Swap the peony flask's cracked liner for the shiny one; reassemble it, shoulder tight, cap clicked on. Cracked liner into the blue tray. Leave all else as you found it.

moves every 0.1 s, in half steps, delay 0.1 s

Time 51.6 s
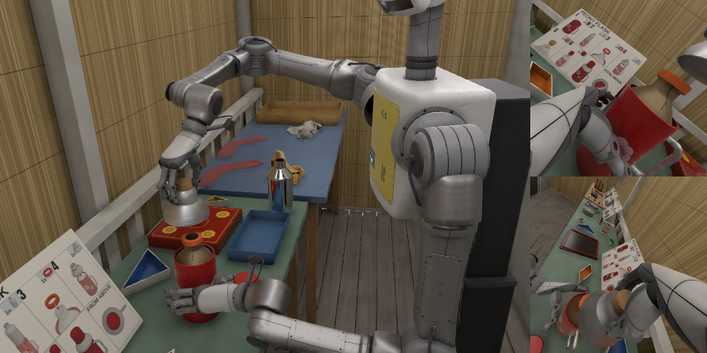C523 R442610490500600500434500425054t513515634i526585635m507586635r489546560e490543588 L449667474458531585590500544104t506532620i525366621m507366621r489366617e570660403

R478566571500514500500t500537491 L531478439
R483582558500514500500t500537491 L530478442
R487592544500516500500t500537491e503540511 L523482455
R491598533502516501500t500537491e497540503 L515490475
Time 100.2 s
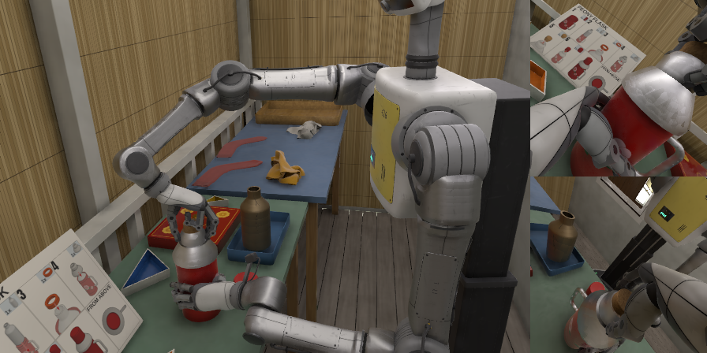C523 R447634479501600499600499505054t513514634i527584635m507585636r489547560e474553531 L446669478459531586590499544102t509511632i525388635m507397636r489396631e567660406

R501502503498604499500t501537491 Lt494467502
R501502503497600501500t501537491e511484599 Lt494467502
R501502503497586501500t501537491 Lt494467502
R501502503498562499500t501537491 Lt494467502m500513500
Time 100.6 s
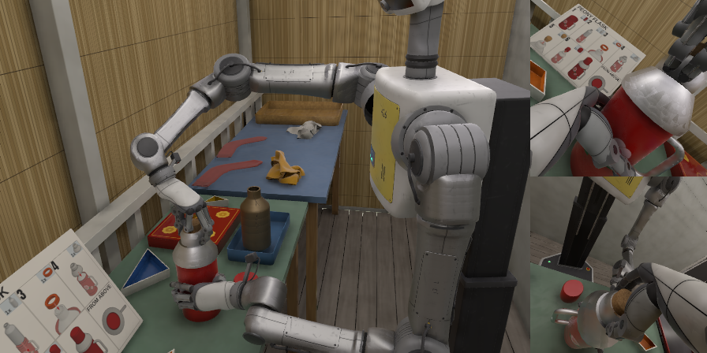C523 R447634479499600498574499433054t513514634i527584635m507585636r489547560e475550554 L446669479458531586590500544102t509511632i525388635m507397636r489396631e567660406

R501502503498532499500t501537491 Lt494467502
Rt501537491 Lt494467501i499521504
Rt501537491 Lt494467501
Rt501537491 Lt494467501
